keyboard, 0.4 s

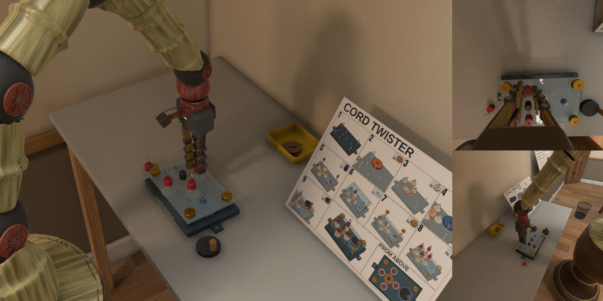R -78 962 1117, 1 100 1, 54 0 -84, 19. Base. Camera 1034, -1 64 77, 100 1 0

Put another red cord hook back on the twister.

> f11 x19
